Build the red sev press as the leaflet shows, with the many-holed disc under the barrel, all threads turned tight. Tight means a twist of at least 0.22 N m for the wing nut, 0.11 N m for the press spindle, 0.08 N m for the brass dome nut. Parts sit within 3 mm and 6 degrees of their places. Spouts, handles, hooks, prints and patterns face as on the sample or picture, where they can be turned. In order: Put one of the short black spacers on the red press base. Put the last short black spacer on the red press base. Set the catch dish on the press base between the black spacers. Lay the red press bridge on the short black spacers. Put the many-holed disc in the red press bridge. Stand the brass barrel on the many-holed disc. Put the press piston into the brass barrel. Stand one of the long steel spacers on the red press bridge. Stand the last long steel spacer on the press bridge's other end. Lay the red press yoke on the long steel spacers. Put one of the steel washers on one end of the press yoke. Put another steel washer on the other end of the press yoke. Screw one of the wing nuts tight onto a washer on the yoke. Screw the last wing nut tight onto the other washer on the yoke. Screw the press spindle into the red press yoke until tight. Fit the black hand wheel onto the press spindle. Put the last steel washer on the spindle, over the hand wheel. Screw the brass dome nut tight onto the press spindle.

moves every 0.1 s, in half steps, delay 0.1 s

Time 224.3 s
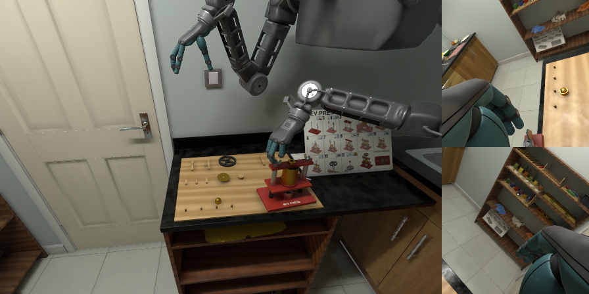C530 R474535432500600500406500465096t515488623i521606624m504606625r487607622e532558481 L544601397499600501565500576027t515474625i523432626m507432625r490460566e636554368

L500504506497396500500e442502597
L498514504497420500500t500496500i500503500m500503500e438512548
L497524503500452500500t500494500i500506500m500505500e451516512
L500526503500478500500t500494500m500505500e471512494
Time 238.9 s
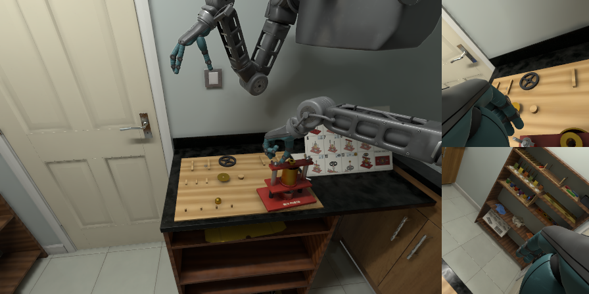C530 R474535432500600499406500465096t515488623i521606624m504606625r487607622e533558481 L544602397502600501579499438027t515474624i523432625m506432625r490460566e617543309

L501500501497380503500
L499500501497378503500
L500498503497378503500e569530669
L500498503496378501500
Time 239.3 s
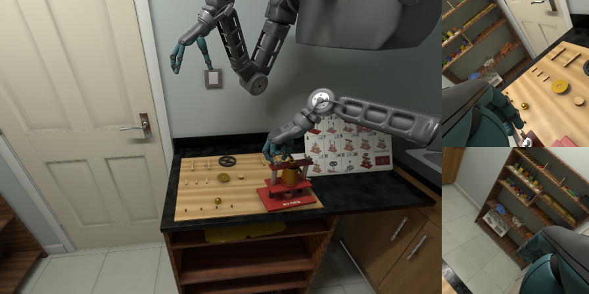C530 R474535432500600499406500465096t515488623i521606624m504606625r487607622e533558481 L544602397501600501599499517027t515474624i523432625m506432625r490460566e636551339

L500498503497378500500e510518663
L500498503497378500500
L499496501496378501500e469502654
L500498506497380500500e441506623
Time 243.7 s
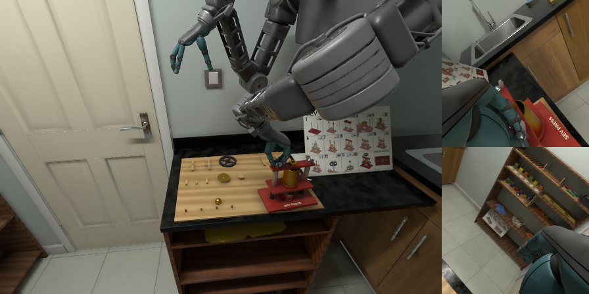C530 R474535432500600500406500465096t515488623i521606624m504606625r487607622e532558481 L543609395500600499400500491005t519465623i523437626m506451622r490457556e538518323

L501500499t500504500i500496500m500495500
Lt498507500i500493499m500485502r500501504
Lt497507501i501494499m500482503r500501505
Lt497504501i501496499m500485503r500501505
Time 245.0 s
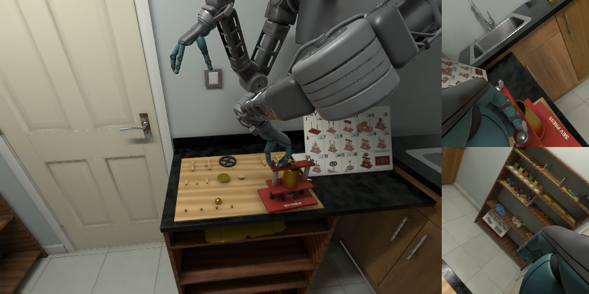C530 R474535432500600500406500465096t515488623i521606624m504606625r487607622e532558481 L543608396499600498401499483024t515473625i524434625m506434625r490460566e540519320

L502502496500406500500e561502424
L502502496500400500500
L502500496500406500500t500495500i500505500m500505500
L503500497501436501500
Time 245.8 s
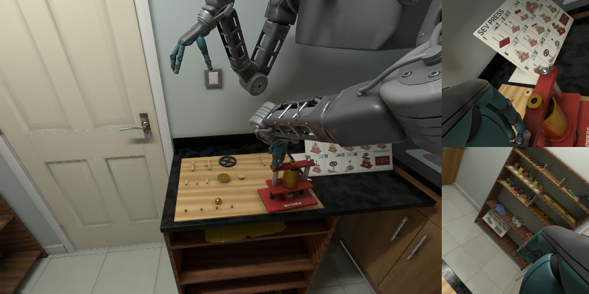C530 R474535432500600499406500465096t515488623i521606624m504606625r487607622e532558481 L544608394500600498448499414013t515470624i524442626m506441626r490460566e557520302

L499504499500506500500i500506500m500505500
L499506499500526500500t501493498i499504498m500503498
L499508499500548500500t502479493i497509495m500508495r500500498e461498532
L497508497500570500500t504467486i496515492m499513492r500500497e448498547
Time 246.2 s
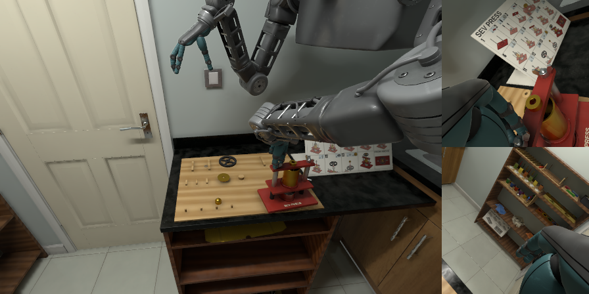C530 R474535432500600500406500465096t515488623i521606624m504606625r487607622e532558481 L544609395500600498439499421010t515470624i524445626m506445625r490460566e553520305

L499506499500582500500t504465484i496518492m499515492r500500497e442498558
L499506499500586500500t503467485r500500497
L499506499500582500500m501512493r500500497
L499506499500562500500t500467484r500500497
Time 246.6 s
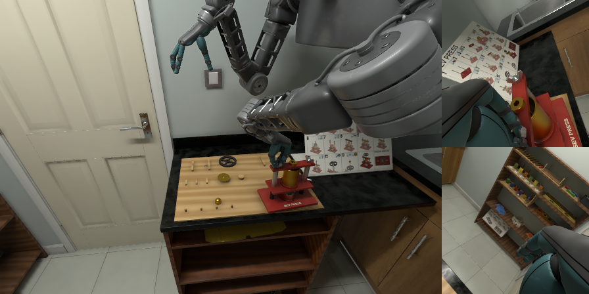C530 R474535432500600500406500465096t515488623i521606624m504606625r487607622e533558481 L544609394500600499407500464006t519466624i519443626m504448624r490460562e543520317

L500508497499538501500t496468484r500499497
L499506493499518501500t492467484i500520491m497509494r500499497e486494515
Lt490466484m497507496
L499506496500502503500
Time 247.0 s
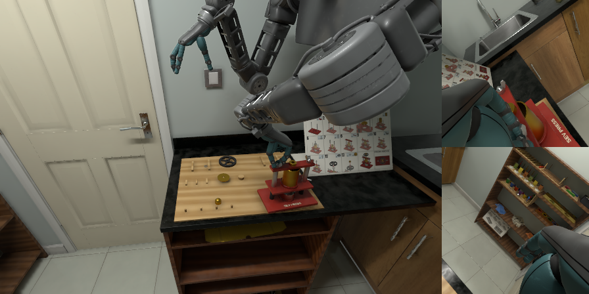C530 R474535432500600500406500465096t515488623i521606624m504606625r487607622e533558481 L544609395500600499401500487003t524466623i521443626m505452621r490459558e539519321

Lt489468484i498519491m501500500r500499499
Lm501497503
Lt490472488i497517493m500497502
L502504493t495488496i497507498m499500500
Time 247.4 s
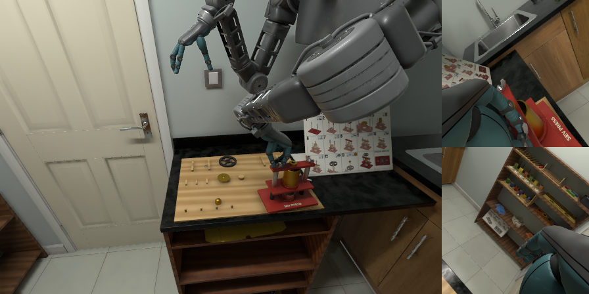C530 R474535432500600500406500465096t515488623i521606624m504606625r487607622e533558481 L544609395500600499401499487003t523466624i526443626m506453621r490458557e539519321

L502498493t501500500i497499500m499502498r500501501
L502498496t501502500i499498500m500499499
Lt501504500i500496500m500496500
Lt497508500i500491500m500484503r500501503
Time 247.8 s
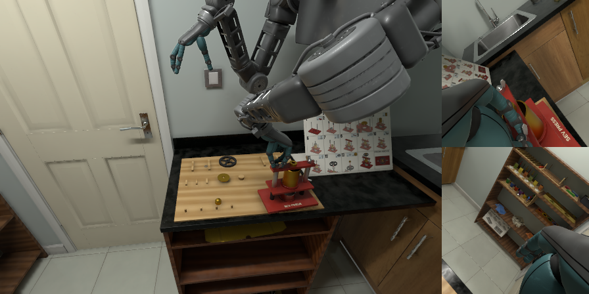C530 R474535432500600500406500465096t515488623i521606624m504606625r487607622e532558481 L544608394499600499401499487007t523469624i524440626m505454620r490459557e539518321

Lt494507500i500491499m501479504r500501506
Lt494502500i500496499m501484504
Lt496498500m501494502r500500505
L499500499t498498500i500502500m501500501
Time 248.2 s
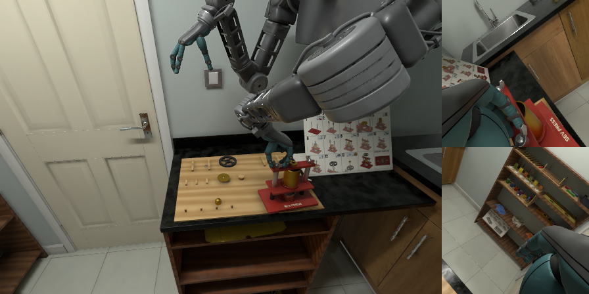C530 R474535432500600499406500465096t515488623i521606624m504606625r487607622e532558481 L544608394499600498401499488027t517475624i524432625m506433624r490460563e539518321

Lt498499500r500500502
hold
hold
L500486500
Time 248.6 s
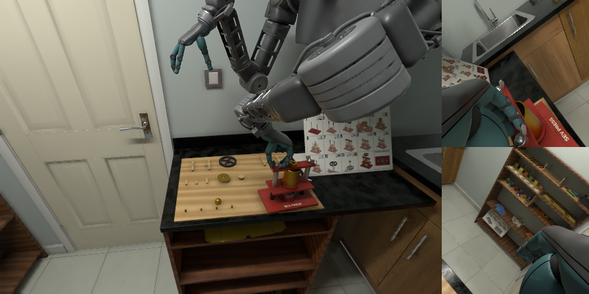C530 R474535432500600499406500465096t515488623i521606624m504606625r487607622e533558481 L544608394499600498401499488024t515473624i524434625m506434625r490460566e539518320

L500472500
L499464499
L500466500
L500478500
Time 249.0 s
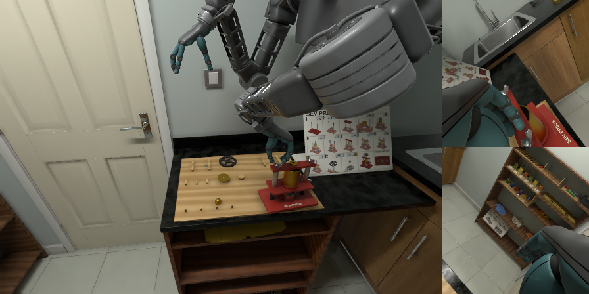C530 R474535432500600499406500465096t515488623i521606624m504606625r487607622e533558481 L544602394499600499401499488024t515473624i524434625m506434625r490460566e539515318

hold
hold
hold
B500499505
B500499518
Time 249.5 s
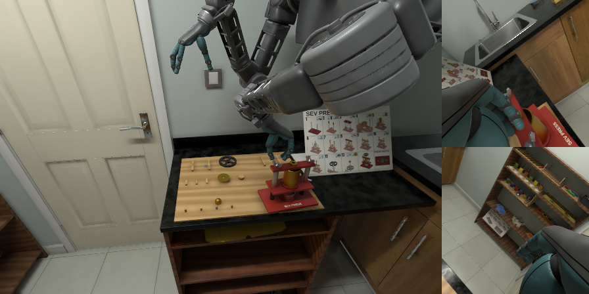C530 R474535432500600499406500465096t515488623i521606624m504606625r487607622e532558481 L544601394499600498401499487024t515473624i524434625m506434625r490460566e539515318

B501500536
B500501553
B500500562
B500500564
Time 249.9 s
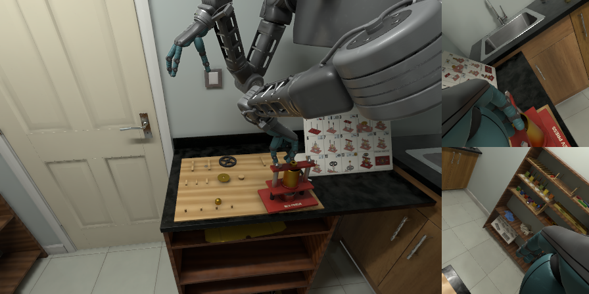C530 R473535417500600500412500453096t515488623i521606624m504606625r487607622e525558473 L547601388499600498403499475024t515473624i524434625m506434625r490460566e553515313

B500500557
B500500543
B500500524
hold
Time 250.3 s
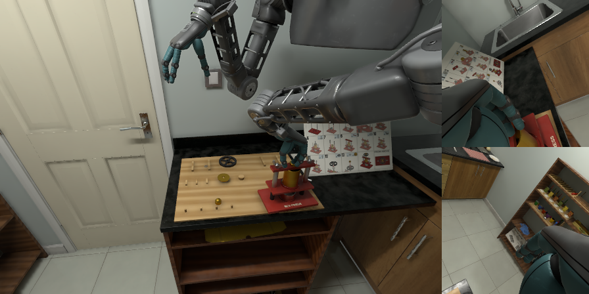C530 R475535402500600500418500442096t515488623i521606624m504606625r487607622e518558465 L552601383500600498407499462024t515473624i524434625m506434625r490460566e567515309

hold
hold
hold
hold
L504500504500486500500
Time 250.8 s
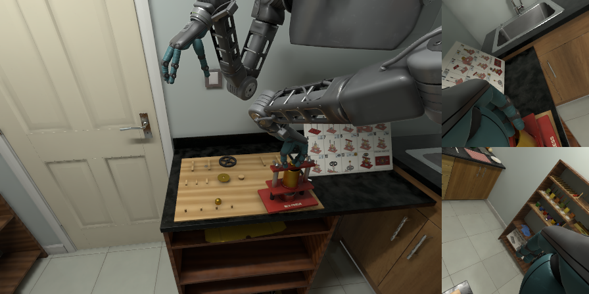C530 R475535402500600500418500442096t515488623i521606624m504606625r487607622e518558465 L552601383500600498407499462024t515473624i524434625m506434625r490460566e567515309

L508500512499468499500t501494499i499503500m500502500r500500499
L517500519497442500500t500501500i499500500m500499500r500500501
L523500528496420501500t501493498i499504499m500503499r500500499
L529500533496406501500t500501500i501499500m500500501r500500501e567510461
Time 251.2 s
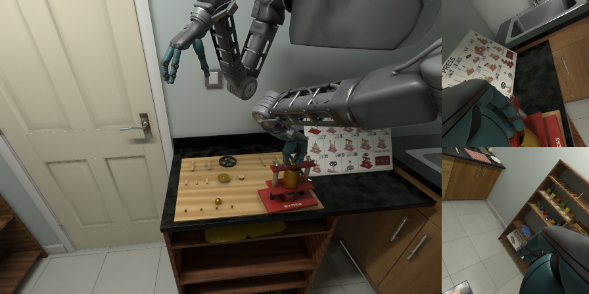C530 R475535402500600500418500442096t515488623i521606624m504606625r487607622e518558465 L554601386500600497422498438021t515471624i523435625m506434625r490460566e574517304

L528500534496402498500t500501501m500500501e570508464
L526498535496402498500
L528498534496402498500
L529500536499402499500
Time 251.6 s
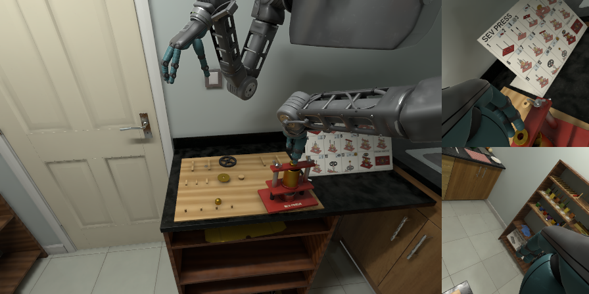C530 R475535402500600499418500442096t515488623i521606624m504606625r487607622e519558465 L560601393503600495478495403022t515471624i524435625m506435626r490460566e589520298

L528500534500402497500
L526500535499402496500
L525500534499400496500
L527502533497400497500
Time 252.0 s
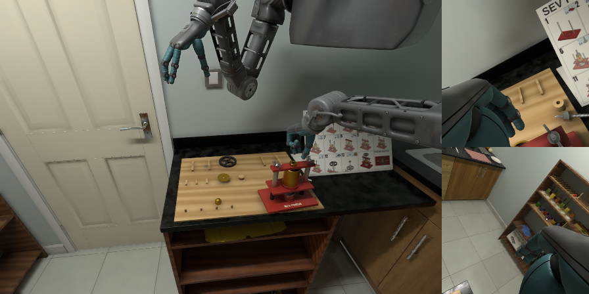C530 R475535402500600499418500442096t515488623i521606624m504606625r487607622e519558465 L566601401509600498544495410022t515472624i524435625m506435626r490460566e613533302

L527504530497400497500
L525508531499400496500
L525514531500402497500
L528522531500402497500e585544604
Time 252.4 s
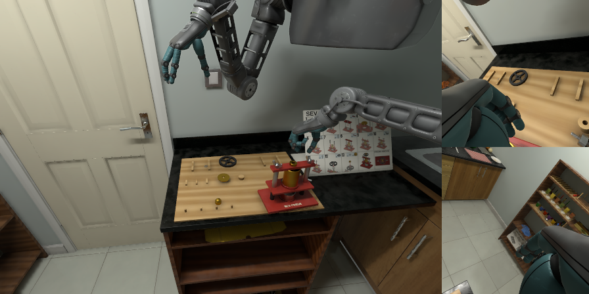C530 R475535402500600499418500442096t515488623i521606624m504606625r487607622e519558465 L572601408511599505590492458022t515472624i524435625m506435626r490460566e636545318

L529526533500402497500e574538609
L529526533500402497500e562530614
L529526533501404499500e552522617
L528530531503404497500e543516617
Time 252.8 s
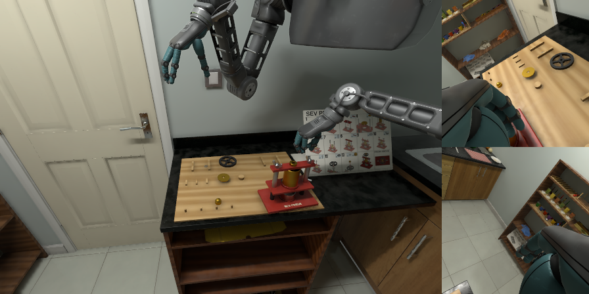C530 R475535402500600500418500442096t515488623i521606624m504606625r487607622e518558465 L577606416506599513597491523022t515472624i524435625m506435626r490460566e649551340

L528536531503408497500e534512615
L525550528501416499500e520506603
L523568525501426501500
L520582522501434501500
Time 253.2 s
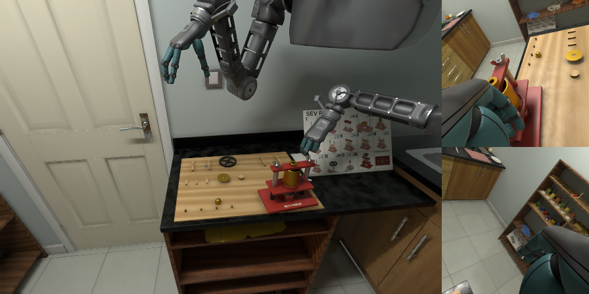C530 R475535402500600500418500442096t515488623i521606624m504606625r487607622e518558465 L582614422498599517566489574022t515472624i524435625m506435626r490460566e654553361

L519588521503440500500
L517588519503444500500
L516584518503446500500e475504565
L515564516501458501500
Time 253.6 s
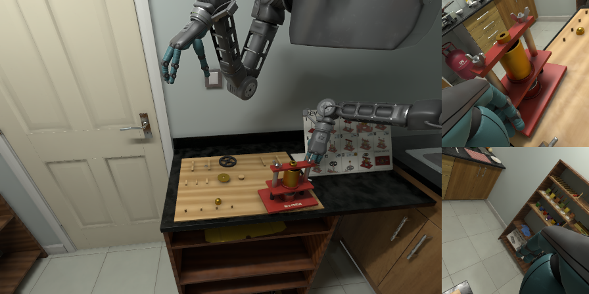C530 R475535402500600500418500442096t515488623i521606624m504606625r487607622e518558465 L585632426490598516530487595022t515472624i524435625m506435626r490460566e651553377

L507542510501472501500
L504520504501486501500
hold
hold
